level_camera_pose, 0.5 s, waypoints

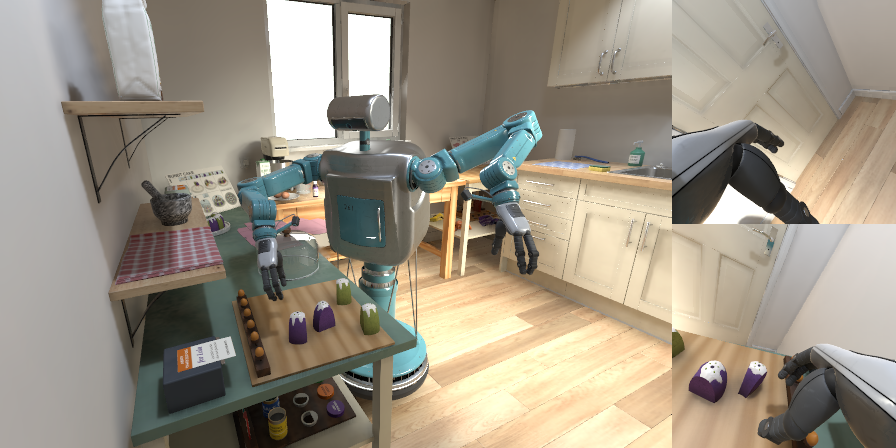R -160 434 826, 24 97 -1, -7 1 -100, 60, tips 15 10 125, 24 84 126, 6 84 125. L 421 346 785, 0 100 0, -17 0 99, 96, tips 15 12 123, 21 -106 124, 4 -106 125. Base. Camera 556, -1 30 95, 100 2 0
R460609457524597499493501400060t500500500i500500500m500500500 L605587446500600500483500599096t500500500i500500500m500500500 B500500500

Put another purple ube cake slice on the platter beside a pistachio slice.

R460608457523597498491500400060i500499500 L605586446500600500484500599096 B525545526
